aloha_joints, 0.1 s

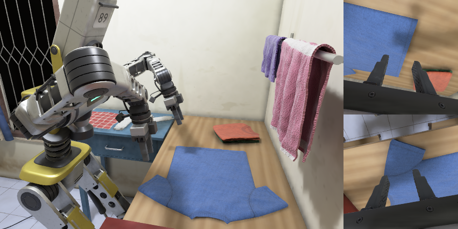R joints 125 22 -114 128 -78 65 -82, 316 -53 149, 15 0 -99, -2 100 0, 45. L joints 124 68 -118 136 -99 76 -111, 379 243 162, 36 1 -93, -2 100 0, 45. Torso joints 327. Base. Camera 532 -734 563, -18 92 -36, 98 20 1
[2.161, 1.185, -2.065, 2.375, -1.732, 1.319, -1.935, 0.41, 2.176, 0.381, -1.991, 2.240, -1.364, 1.135, -1.439, 0.41, 0.327, 0.000, 0.000, 0.000]

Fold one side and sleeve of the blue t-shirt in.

[2.104, 1.177, -2.136, 2.397, -1.847, 1.258, -1.879, 0.41, 2.142, 0.344, -2.052, 2.296, -1.525, 1.075, -1.314, 0.41, 0.327, 0.000, 0.000, 0.000]
